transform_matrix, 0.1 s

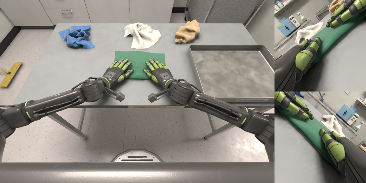R 486 -84 784, 35 15 -92, 87 30 38, 30, tips 56 104 75, 27 143 97, 4 154 102, -18 145 97, -40 121 87. L 492 73 782, 34 -20 -92, -85 36 -39, 30, tips 55 -104 74, 27 -143 97, 5 -153 102, -18 -145 98, -40 -123 85. Base. Head 0 58. Camera 91 0 1325, 53 0 -85, 0 -100 0
right matrix: -0.330 0.875 0.355 0.486 0.944 0.295 0.149 -0.084 0.026 0.384 -0.923 0.784; gripper: 0.030; thumb: 0.056 0.104 0.075; index: 0.027 0.143 0.097; middle: 0.004 0.154 0.102; ring: -0.018 0.145 0.097; little: -0.040 0.121 0.087
left matrix: -0.411 -0.847 0.336 0.492 -0.911 0.363 -0.197 0.073 0.044 -0.387 -0.921 0.782; gripper: 0.030; thumb: 0.055 -0.104 0.074; index: 0.027 -0.143 0.097; middle: 0.005 -0.153 0.102; ring: -0.018 -0.145 0.098; little: -0.040 -0.123 0.085
base: 0.000 0.000 0.000
head: -0.002 1.013

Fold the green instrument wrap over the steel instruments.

right matrix: -0.330 0.872 0.362 0.486 0.944 0.295 0.149 -0.084 0.023 0.390 -0.920 0.783; middle: 0.005 0.153 0.102; ring: -0.018 0.145 0.098; little: -0.040 0.123 0.085
left matrix: -0.410 -0.848 0.336 0.492 -0.911 0.363 -0.196 0.073 0.044 -0.387 -0.921 0.780; ring: -0.018 -0.144 0.098
